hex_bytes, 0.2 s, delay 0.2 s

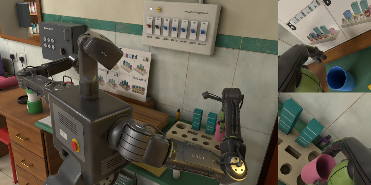R 409 559 966, -1 100 -1, 45 1 89, 49, tips 15 14 124, 24 77 126, 6 78 125, -10 43 56, -22 42 51. L -307 574 1448, -1 100 0, -33 0 -94, 83, tips 15 2 125, 24 -96 125, 6 -96 125, -10 -40 66, -21 -39 60. Base. Camera 1559, 2 39 92, 100 -4 0

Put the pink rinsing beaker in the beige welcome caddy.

7FB92988A80380683CA3A80080080080080080080080080080080080080080080080080080080080080023B800800800800800800800800800800800800800800800800800800
